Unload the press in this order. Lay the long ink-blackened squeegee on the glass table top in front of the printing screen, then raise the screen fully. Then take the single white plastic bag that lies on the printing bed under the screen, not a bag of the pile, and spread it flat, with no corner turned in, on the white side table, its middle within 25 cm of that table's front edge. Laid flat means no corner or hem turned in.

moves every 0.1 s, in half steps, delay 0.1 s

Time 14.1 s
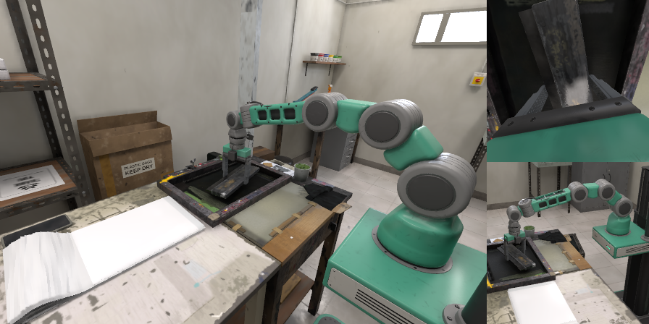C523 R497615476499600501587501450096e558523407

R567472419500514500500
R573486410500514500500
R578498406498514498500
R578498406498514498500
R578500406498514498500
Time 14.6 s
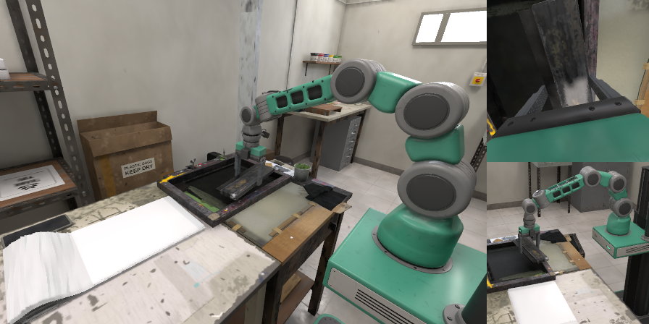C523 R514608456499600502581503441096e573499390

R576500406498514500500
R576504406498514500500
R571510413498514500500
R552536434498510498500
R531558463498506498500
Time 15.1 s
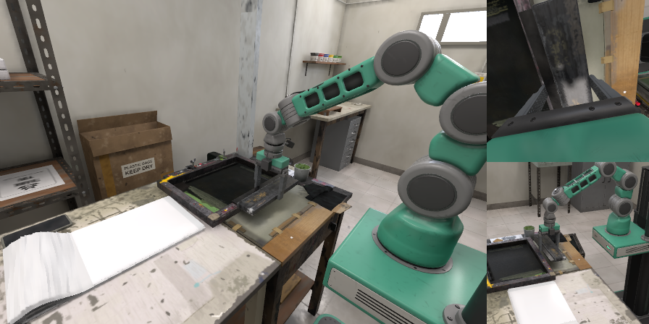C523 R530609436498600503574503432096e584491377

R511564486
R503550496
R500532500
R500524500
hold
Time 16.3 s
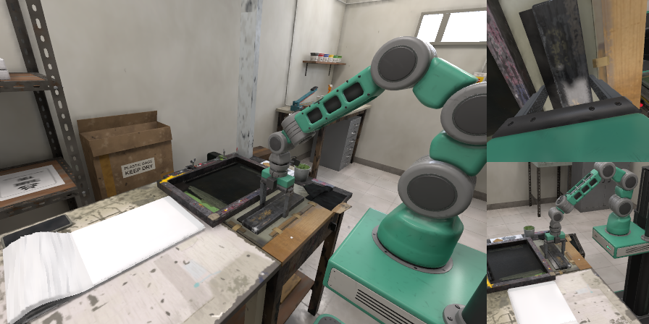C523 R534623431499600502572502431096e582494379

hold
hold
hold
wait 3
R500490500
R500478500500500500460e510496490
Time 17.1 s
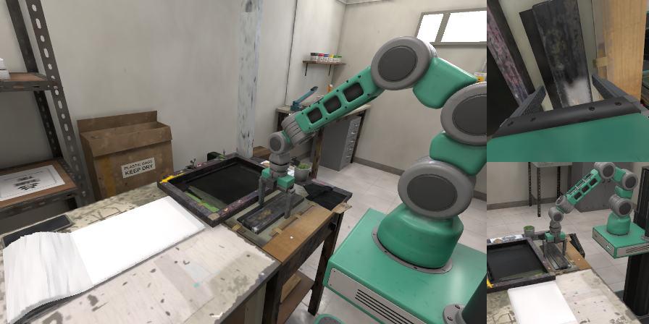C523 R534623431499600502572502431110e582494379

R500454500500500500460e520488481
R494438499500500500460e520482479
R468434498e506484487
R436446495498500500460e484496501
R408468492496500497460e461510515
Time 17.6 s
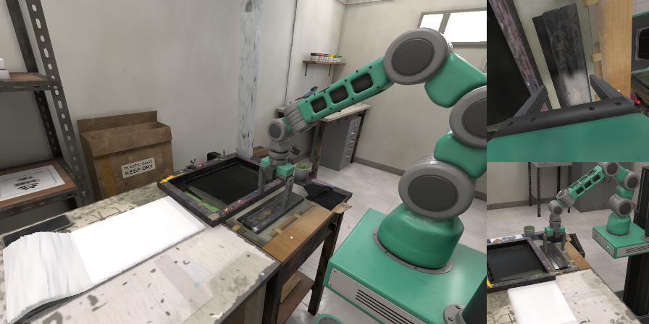C523 R531611431499600502572502430095e585491375

R392486491498500498462e445522525
R386500490498500500500e434530527
R388506490e435534525
R410528492e441538524
R436550495
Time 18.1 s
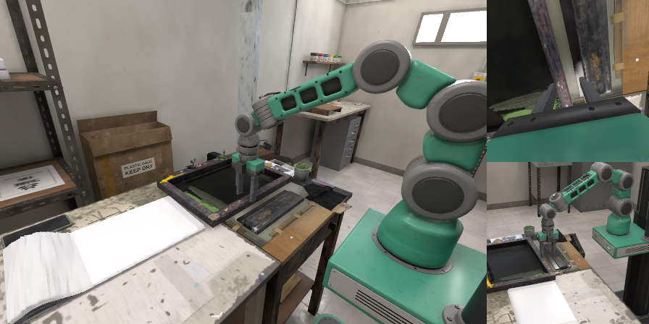C523 R503610429500600500572500430052e569498380

R466562498
R486558499500500502500
R498546500
R502532500
R502516500
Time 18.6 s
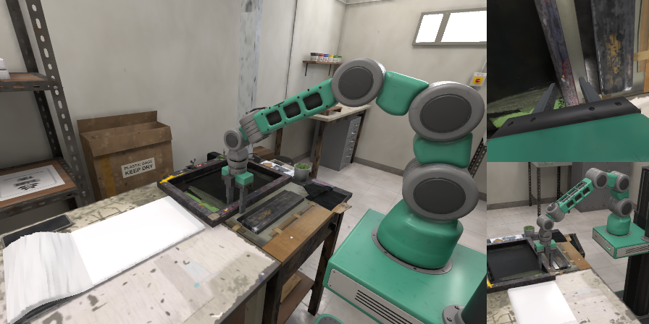C523 R499622428500600500572500430052e564503383

hold
R500500500
R500500502500500500460
R500500500500500500460
R500500500500500500460
hold
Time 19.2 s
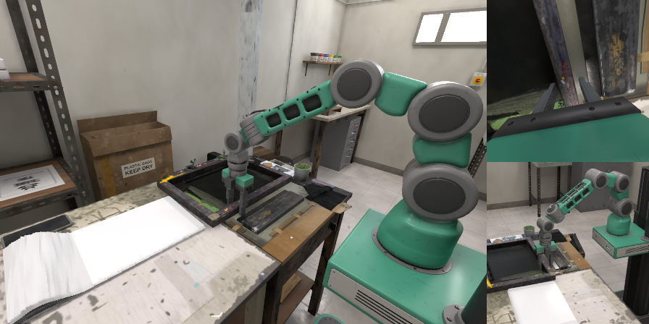C523 R499623428500600500572500430052e563504384

hold
R500500500500500500460
R500500500500500500464
hold
hold
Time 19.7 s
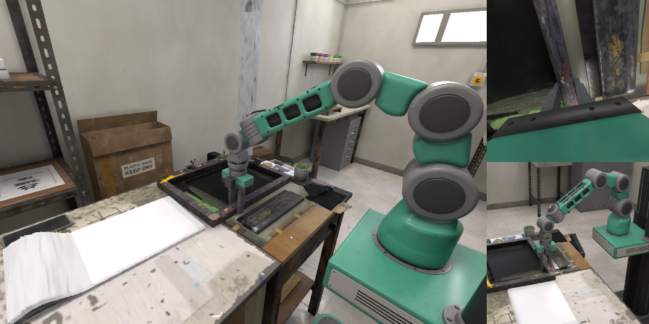C523 R499623428500600500572500431031e563504384

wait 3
R500486502498500498500
R500472502
R498458502497500495500
R497454504
R497458504
R495466503505500505511
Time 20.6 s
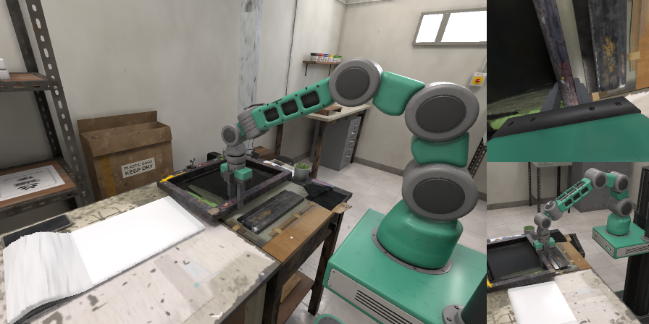C523 R499617428504600495572494431031e563504385

R497476504
hold
hold
hold
hold
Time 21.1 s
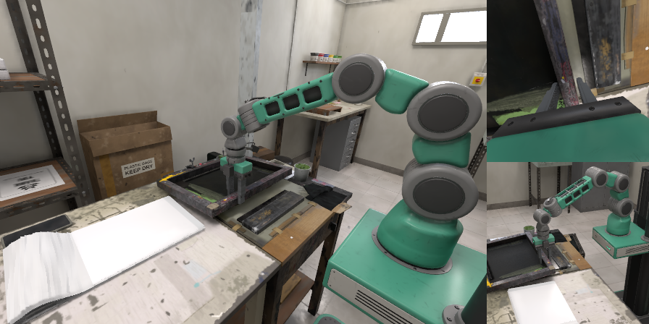C523 R499612429503600496572495431042e564502384

R498502500504500503522
R498504502510500512500
R498506502520500522500
R497506504529500530500
R495508505531500530500
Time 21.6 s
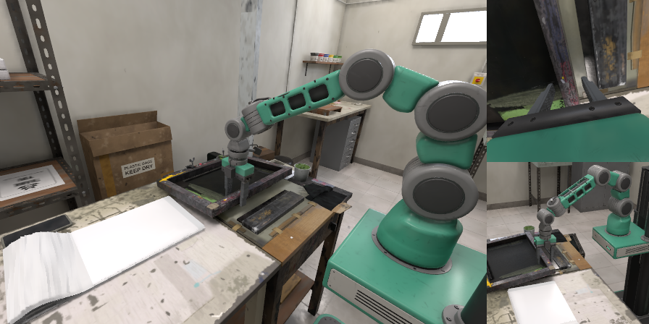C523 R498613429496600504572506431064e568499381

R493510507531502532500
R492510509531500532500
R490506510531500532500
R485498514529500530500
R483474517526500527500
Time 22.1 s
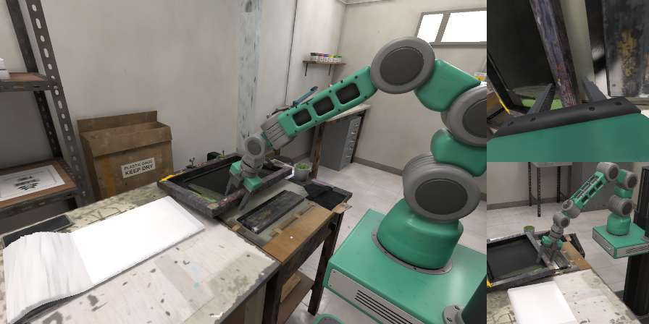C523 R496615431470591528566541437064e577495372

R480444519520500522500
R480416519
R475394524
R468384531504500503500
R463382536
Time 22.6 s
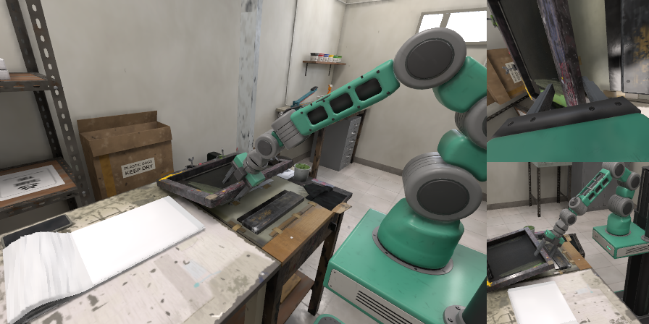C523 R493602434458582540559557443066e584491367

R458384541
R455388545
R451390548
R448396550
R446398551
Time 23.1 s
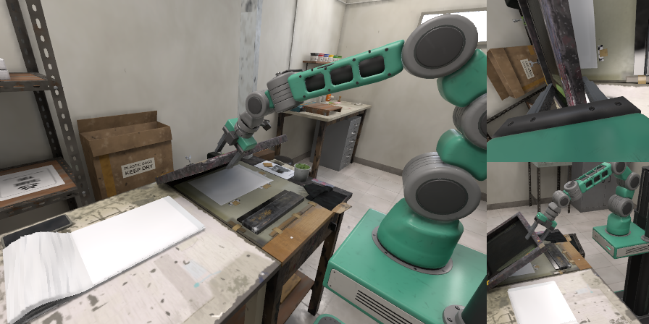C523 R483573443458581541559558444065e584486368

R446406553
R448420550
R455436545
R465454534
R475470524
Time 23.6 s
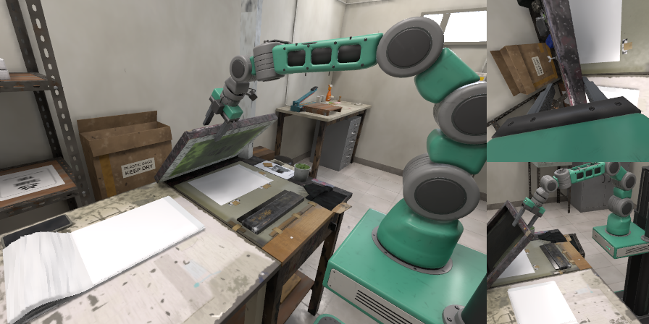C523 R472553454458581541559559444065e575488374

R485484514
hold
hold
R505494495
R515488486
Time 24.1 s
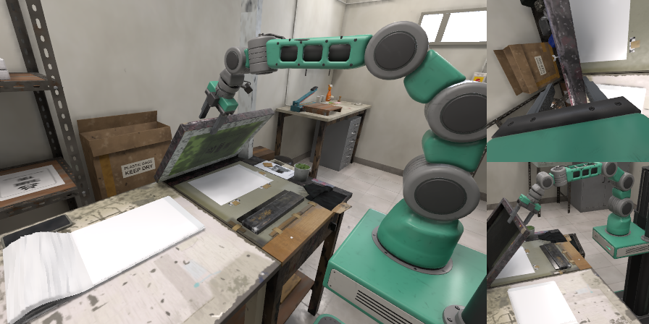C523 R470551456458581541559559444065e574488375

R532480469
R551480452
R571492442
R588510443498500498469
R594536464499496494500
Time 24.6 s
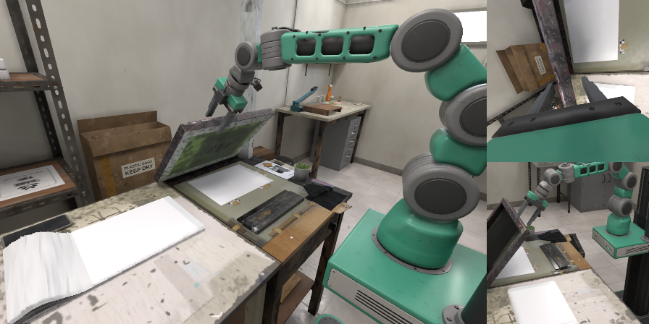C523 R481547447457580541558560445064e588483366

R591556494498492487500
R583574527500486478500
R570580549501480472500
R564586560501476470500
R563584566501478472500
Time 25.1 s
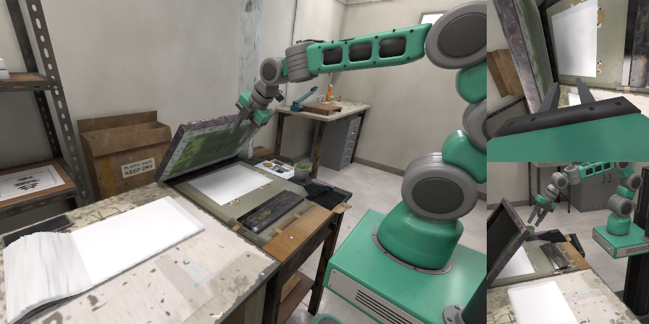C523 R499560448464585538570552451034e593483364

R563582566503478472500
R563582566503478472500
R561582568503478470500
R563584568503478470500
R561582568503478472500
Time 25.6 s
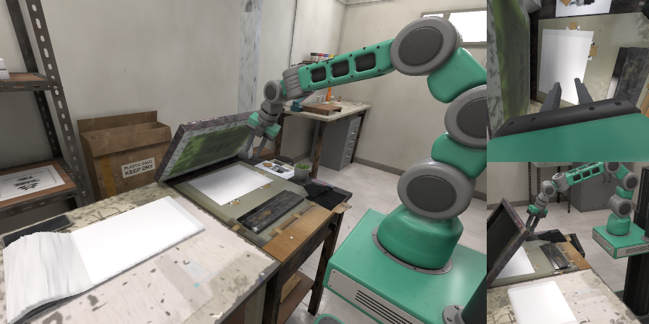C523 R514580464478591534588534467033e586487375

R563582566503478472500
R563580568503478472500
R561578566503478472500
R554570561505480474500
R548560551504484478500
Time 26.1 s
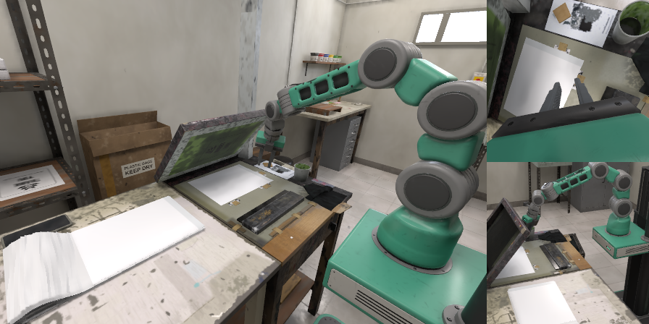C523 R529600481493594532598512485033e580495389

R532542536503488484500
R520526524504492491500
R510512512503496494500
R503504505
hold
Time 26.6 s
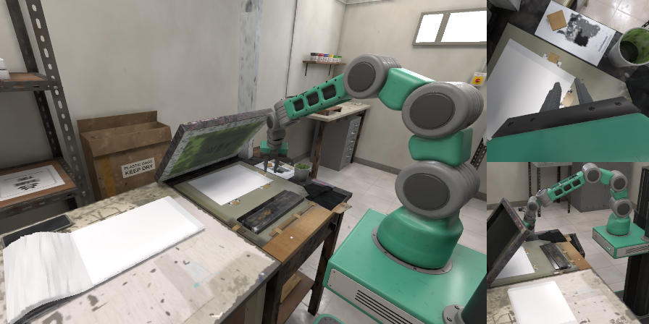C523 R537610489502594534600500495033e576501396

hold
hold
R501508504
R500520510
R502538521
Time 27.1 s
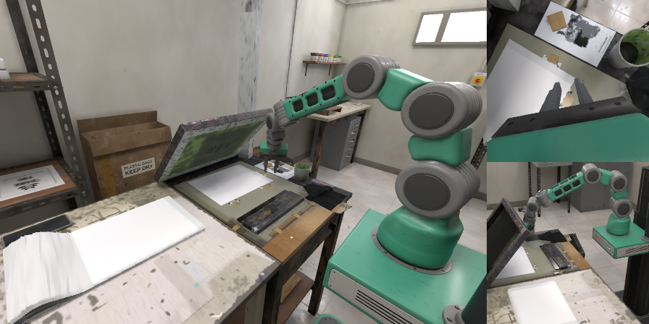C523 R537612490502594534600500495033e576502397

R501550527
R502548523
R501538514
R501524506
R500518502
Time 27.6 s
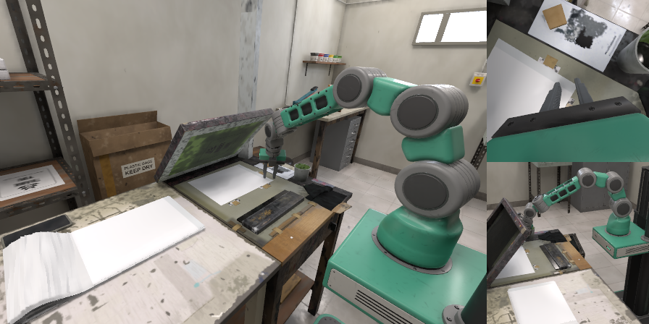C523 R537621494502594534600500495033e574509402

R500512500
hold
hold
hold
R490502500
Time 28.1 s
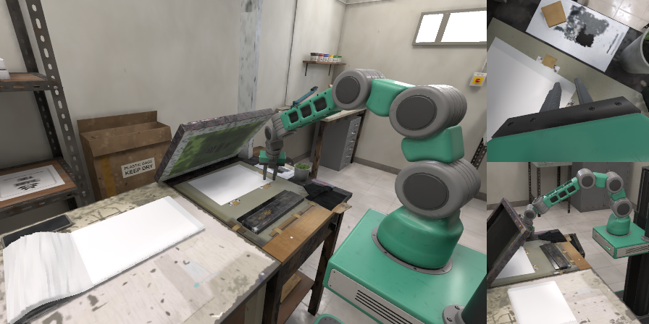C523 R537623494502594534600500495033e574509403

R480502500
R467502502
R465502502
R475502502
hold
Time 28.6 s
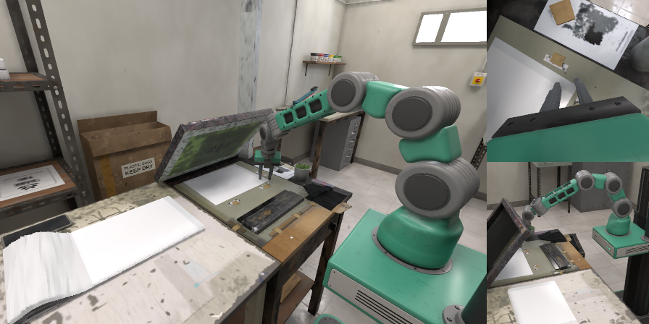C523 R531623495502594534600500495033e571511403

hold
R498502500500500500497
hold
hold
hold
R500502500500500500497
